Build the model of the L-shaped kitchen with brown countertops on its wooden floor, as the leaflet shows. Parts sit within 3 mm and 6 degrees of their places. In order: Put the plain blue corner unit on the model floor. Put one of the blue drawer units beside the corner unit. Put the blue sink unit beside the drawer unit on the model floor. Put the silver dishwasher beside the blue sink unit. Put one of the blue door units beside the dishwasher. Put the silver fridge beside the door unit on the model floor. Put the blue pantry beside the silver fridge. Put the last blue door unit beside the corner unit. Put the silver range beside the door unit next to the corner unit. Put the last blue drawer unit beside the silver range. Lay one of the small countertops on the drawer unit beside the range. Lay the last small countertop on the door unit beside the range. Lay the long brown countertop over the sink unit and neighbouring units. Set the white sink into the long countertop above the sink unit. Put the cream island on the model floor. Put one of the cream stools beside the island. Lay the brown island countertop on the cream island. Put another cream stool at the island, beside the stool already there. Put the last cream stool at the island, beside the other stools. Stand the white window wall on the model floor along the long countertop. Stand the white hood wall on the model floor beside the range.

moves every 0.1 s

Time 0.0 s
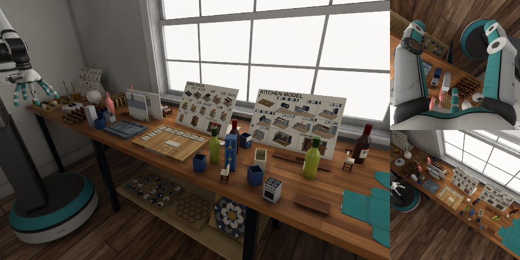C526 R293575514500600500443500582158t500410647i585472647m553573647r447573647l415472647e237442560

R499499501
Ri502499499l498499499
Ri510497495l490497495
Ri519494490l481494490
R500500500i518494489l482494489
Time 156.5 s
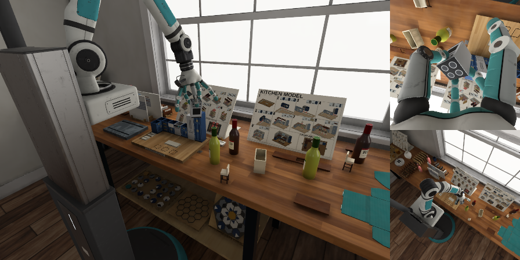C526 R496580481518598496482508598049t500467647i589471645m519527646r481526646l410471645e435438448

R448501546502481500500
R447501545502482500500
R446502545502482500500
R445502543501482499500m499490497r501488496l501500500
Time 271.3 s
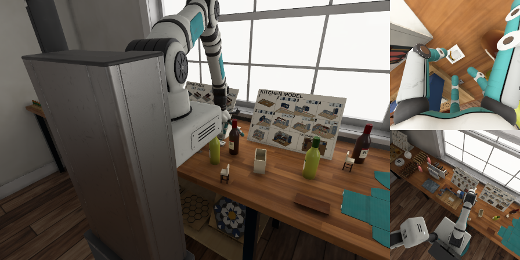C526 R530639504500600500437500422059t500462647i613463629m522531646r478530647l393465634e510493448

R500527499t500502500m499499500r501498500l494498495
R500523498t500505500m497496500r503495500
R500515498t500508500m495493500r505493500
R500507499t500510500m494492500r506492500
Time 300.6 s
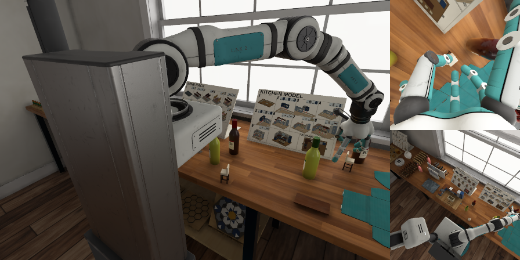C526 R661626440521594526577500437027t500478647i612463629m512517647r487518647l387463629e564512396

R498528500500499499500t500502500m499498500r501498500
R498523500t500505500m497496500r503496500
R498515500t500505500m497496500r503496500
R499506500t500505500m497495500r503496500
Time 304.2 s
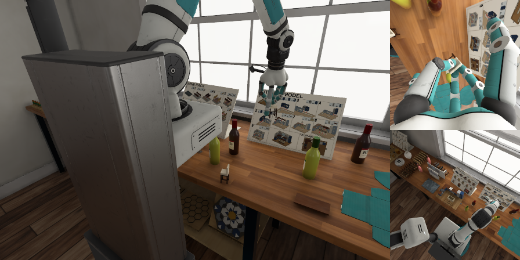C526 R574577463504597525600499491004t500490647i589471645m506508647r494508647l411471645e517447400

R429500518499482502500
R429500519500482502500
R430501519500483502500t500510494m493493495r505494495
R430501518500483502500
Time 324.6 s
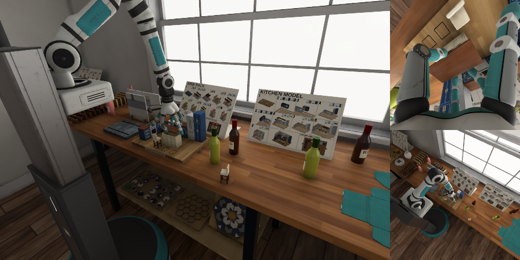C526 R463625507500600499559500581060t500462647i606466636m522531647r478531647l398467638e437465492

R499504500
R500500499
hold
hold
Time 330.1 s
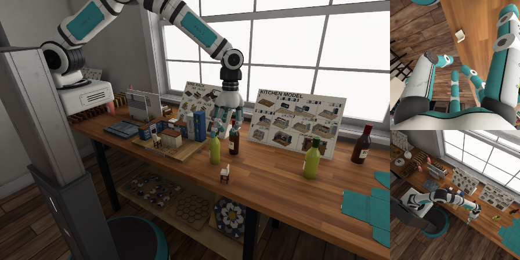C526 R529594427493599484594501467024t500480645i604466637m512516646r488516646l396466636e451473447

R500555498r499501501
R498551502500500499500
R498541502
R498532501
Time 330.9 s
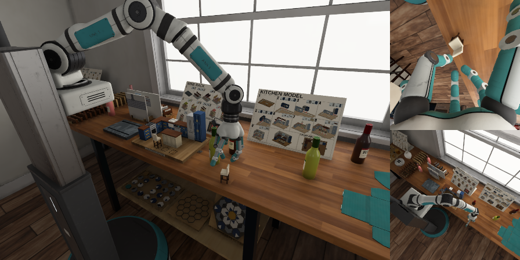C526 R530622427494598484594500466027t500478647i612463629m513518646r487517647l388463630e460490446

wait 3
R498499501
hold
R498498500
hold
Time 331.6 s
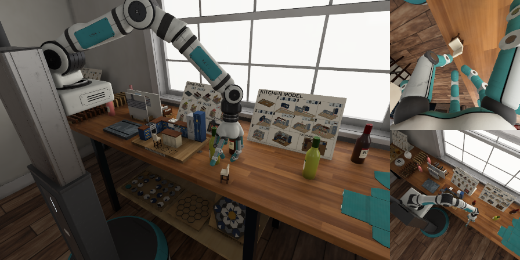C526 R529622427494598484594500466027t500478647i612463629m513518646r487517647l388463630e460489446

hold
R499509500
R499520500
R499525500
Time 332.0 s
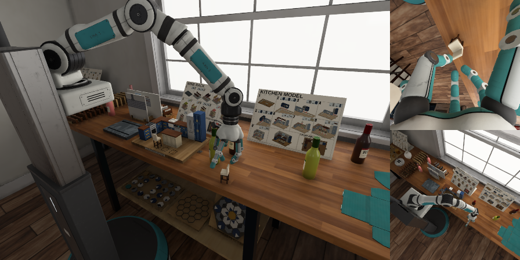C526 R529626427494598484594500466027t500478647i612463629m513518646r487517647l388463629e461493446

R499524500t500502500m499499500r502499500
R498519500t500506500m497496500r503496500
R499513500r503496500
R499505500t500506500m497496500r503495500
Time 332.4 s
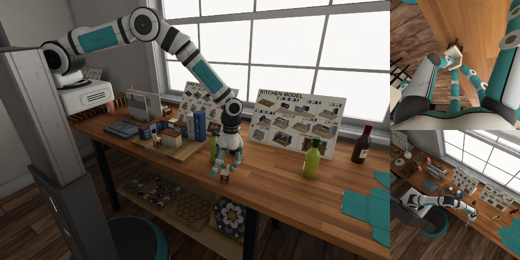C526 R530634427494598484594500466020t500483647i612463629m511515647r489515647l388463629e463499446

Rt500506500m497496500r503495500
R499499500t500506500m497496500r504495500
Rt500506500m497495500r504495500
Rt500506499m497495499r504495499
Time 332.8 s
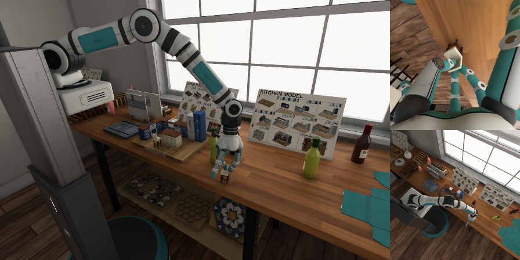C526 R530635427494598484594500466008t500490647i612463629m508511647r493510648l388463629e463500446

Rt500501499m496495499r502497499
Rt500504497i500500501m498497498r503496497
Rt500508495i498501503m496495496r505494495l502501502
Rt500512494i494502505m495494495r506493495l506502505
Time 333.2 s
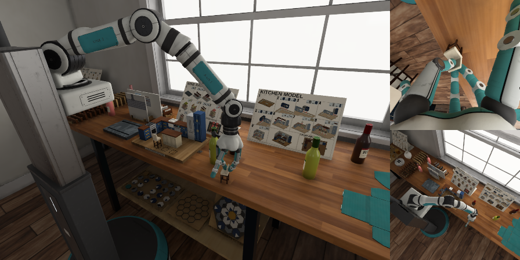C526 R530635427494598484594500466005t500490647i613463629m507509647r493508647l388464630e463500446

Rt500511494r506493495l506502505
R499498500i492503506l506502505
R499490500i496502503l506502505
R499480500i498501501l506502505
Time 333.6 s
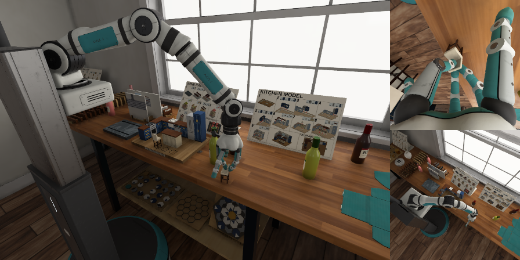C526 R530634427494598484594500466004t500491647i600468640m507509647r494509647l395466636e463499446

R498470500l506502504
R499462500t500509495i502499499l505502503
R499451500
R499443500l505502503
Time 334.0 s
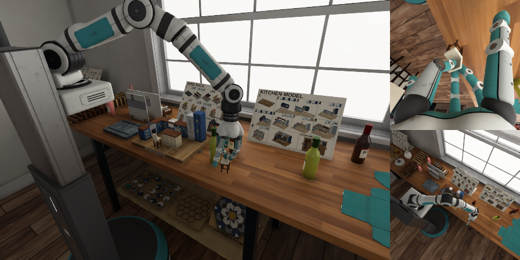C526 R530618427494599484594500466004t500491647i598468641m507509647r494509647l402468641e459487447

R498438500l506502503
R495439502500502500500
R483451512500509499500l504501502
R470467524501517499500r505492495l504501502
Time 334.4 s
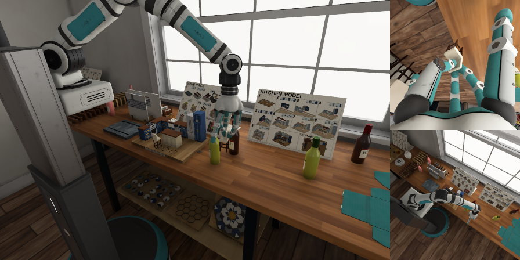C526 R527594429495599484592499461004t500491647i600468640m507509647r494509647l408470644e450470448

R459487533502524499500
R453503537502528498500
R449511539502531498500
R449512539503533499500
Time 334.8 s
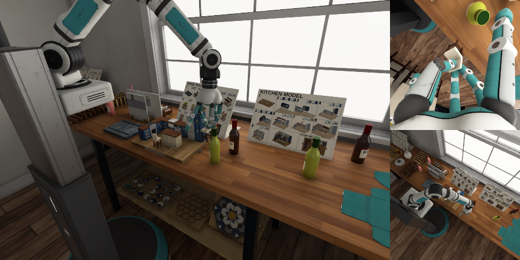C526 R508593445492599489570497428004t500491647i600468640m507509647r494508647l411471645e441459454

R449512539503535499500
R450512539502537500500
R450511539502537501500
R450511539502536501500
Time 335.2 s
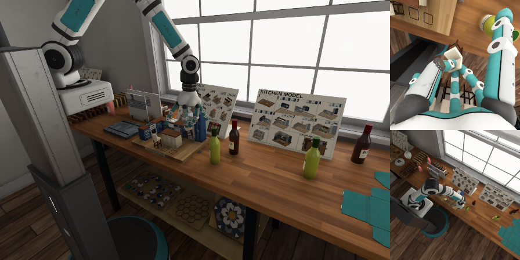C526 R487599463489599497523499403004t500491647i600468640m507509647r494508647l411471645e434453460

R450511539502535501500
R450512539502534502500
R451512538501532503500
R454513535501528503500
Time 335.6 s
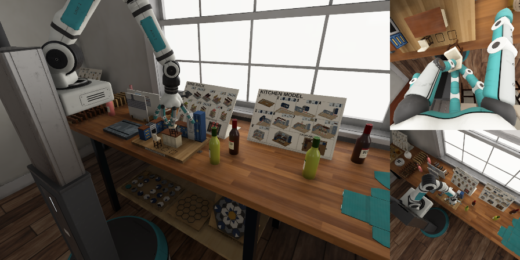C526 R466604480488599504473501404004t500491647i600468640m507509647r494508647l411471645e430450468

R462518529501523503500
R472525522501518502500
R483534514501513502500
R490538507501508501500
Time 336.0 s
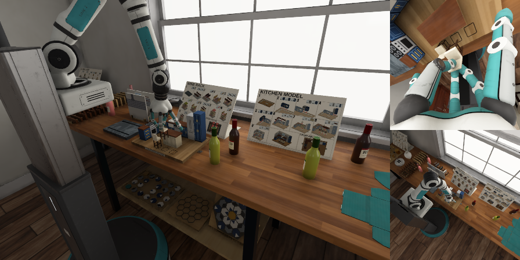C526 R453615490486599508447500415004t500491647i600468640m507509647r494508647l411471645e434455476

R496535502
R499527500501501500500
R499516499
R500506499
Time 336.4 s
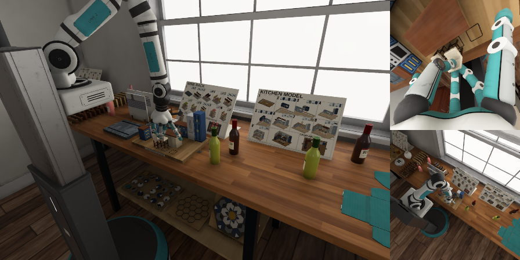C526 R452627491486599509445500417004t500491647i600468640m507509647r494508647l411471645e443465479

hold
hold
hold
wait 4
R499501499
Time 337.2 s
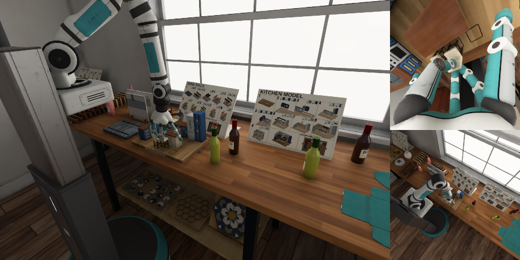C526 R452627491486599509445500417004t500491647i600468640m507509647r494508647l411471645e443466479

R499503498501499499500
R499505498
R499505498
R499505499
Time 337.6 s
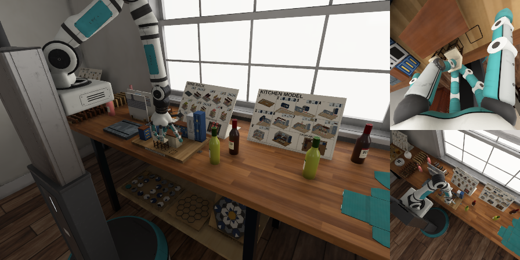C526 R452629491487599510445501416004t500491647i600468640m507509647r494508647l411471645e444467479

R499505500
R499503500
R500501499m495493495
hold
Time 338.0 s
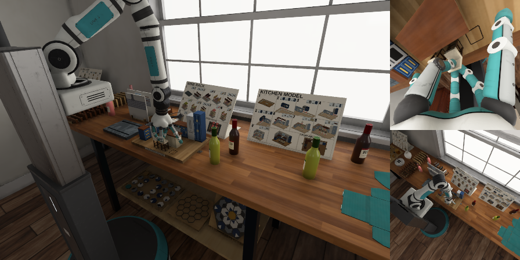C526 R452631491486599510445501416004t500491647i600468640m506509647r493508647l411471645e445469479

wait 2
Rt500504498m498497498r503497498
Rt500499500m500500501r500500501
Rm500501500r500501500
Rr500500499
Rt500500499m500501499r499501499
Rt500499499m501501499
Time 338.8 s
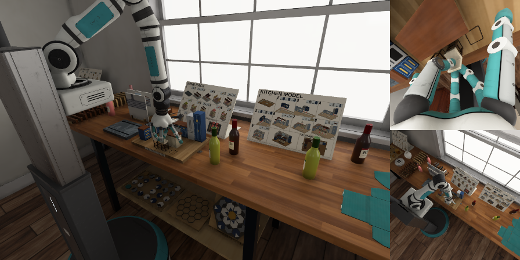C526 R452631491487599510445501416008t500489647i600468640m507511647r492510647l411471645e446469479

Rt500494500i502499499m503504500r497504500l497499499
Rt500493500i507498494l487496493
Rt500495500i506498496m502502500l484495490
Rt500500499i505498496m500499500r500500499l485495489
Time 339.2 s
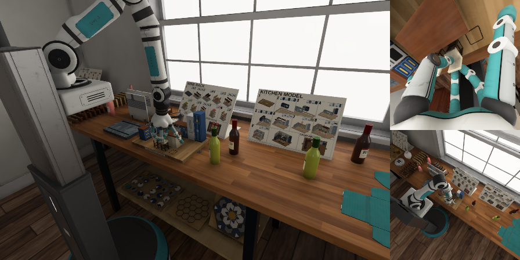C526 R452631491487599510445501416018t500483647i604466637m510514647r490513647l398467638e446469479

R499494500t500498500i509497492m501501500r499502499l490497492
R499487500i506498494l492497493
R499481499i506498495
R499478499
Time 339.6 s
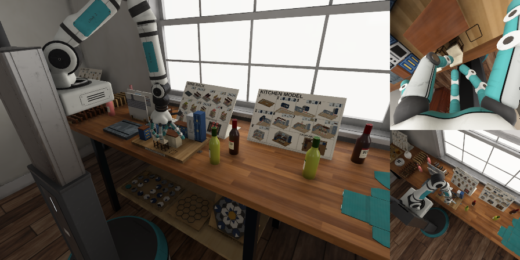C526 R452625491487599510445501416021t500481647i612464630m511515647r489515646l389464630e442465478

R500476499t500498500m502502500r499502500
R499475499l499500499
R499480499
R499489500
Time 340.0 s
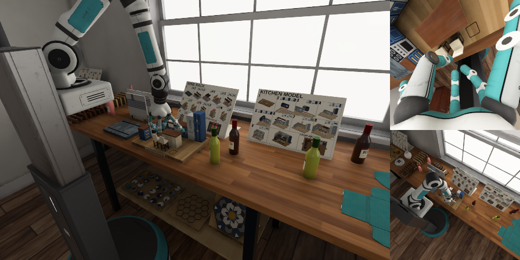C526 R452616491487599510445501416025t500480647i613463629m512516647r488516646l388464629e435457476

hold
hold
R500499499
hold
R499498499t500499500m500501500r499501500
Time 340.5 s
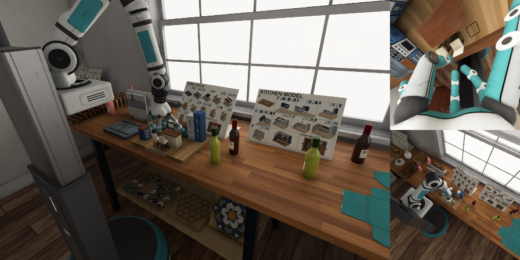C526 R452616491487599510445501416025t500479647i613463629m512516647r488516646l387464629e435456476

R499492500
R499484500501499499500
R500479502501497499500
R501478507501494499500
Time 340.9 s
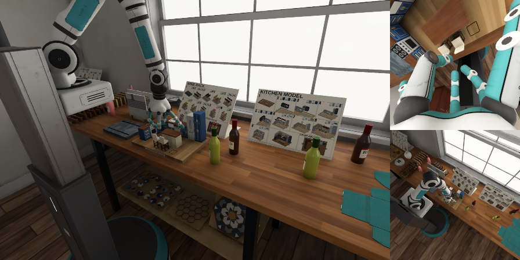C526 R452610491487599511447502415027t500479647i613463629m512517647r487517646l387464629e430452474

R501478518502487497500
R503480530503479495500
R504485543505471493500
R506490552505464491500
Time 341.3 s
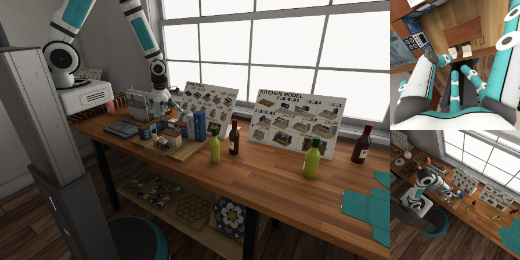C526 R454602504491599512474509404027t500479647i613463629m512517647r487517646l387464629e422447478

R506492555505460490500
R506493553505459490500
R506494550504459489500
R506494548503459488500
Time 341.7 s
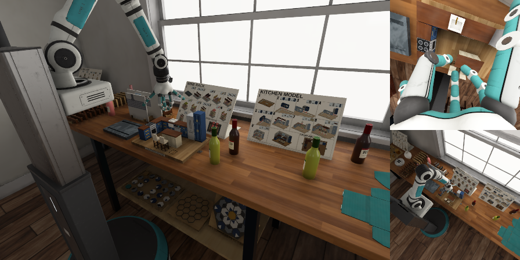C526 R457600527499599514535513407027t500479647i613463629m512517647r487517646l387464629e418449488

R505494546503459488500
R505494545502459488500
R505494544501459488500
R505494543500459488500
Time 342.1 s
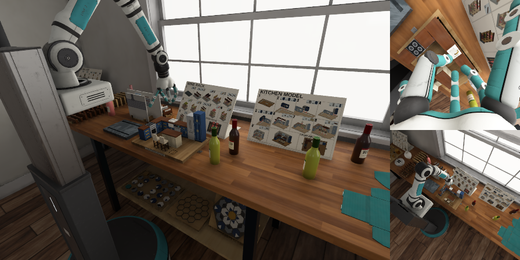C526 R460597547507598517584504446027t500479647i613463629m512517647r487517646l387464629e416451495

R504495542499459487500
R505494542498459486500
R505494542497460486500
R505494542496460486500
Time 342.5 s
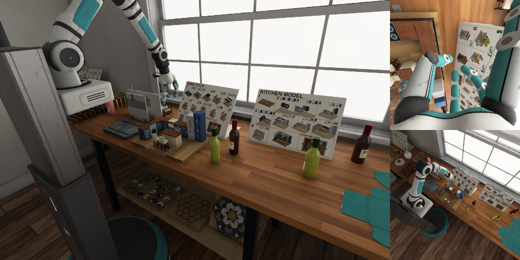C526 R462595566515597520599484505027t500479647i613463629m512517647r487517646l387464629e414455503

R505495541496460486500
R505494542495460486500
R505494542494461485500
R505494543493461484500
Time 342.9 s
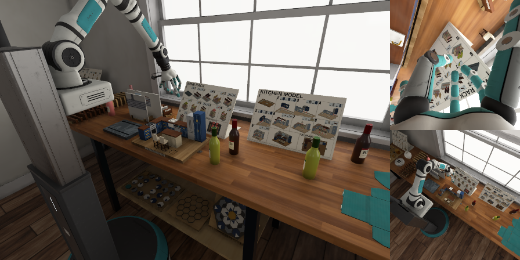C526 R465593585522595523573468560027t500479647i613463629m512517647r487517646l387464629e413460511

R505494544493461484500
R505494545492461484500
R506494546491461484500
R506494548490462484500
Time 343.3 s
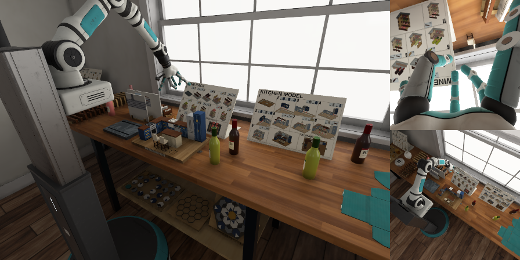C526 R468591605530592526519468593027t500479647i613463629m512517647r487517646l387464629e412468519

R506493551489463483500
R506494553489464483500
R506498551490467485500
R506506545491472487500
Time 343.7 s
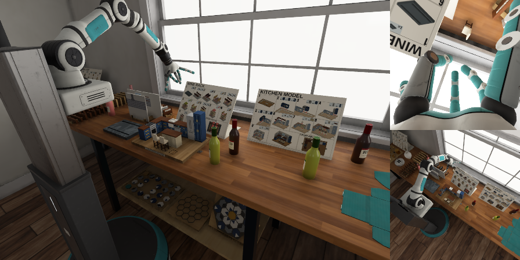C526 R470590628536589528462486592027t500479647i613463629m512517647r487517646l387464629e411483529

R505521532493478489500
R503535519495485492500
R501542508498492495500
R500542501
